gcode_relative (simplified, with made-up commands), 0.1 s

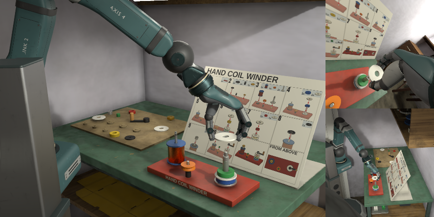R 114 -501 157, 0 -2 -100, 8 -100 2, 51, tips 15 12 125, 24 78 126, 7 78 125. Base. Camera -767 -462 495, 95 13 -29, 13 -99 -4

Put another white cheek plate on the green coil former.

G91 G1 X-0.1 Y-0.5 Z-10.1 A0.0 B0.0 C0.0 S36.1
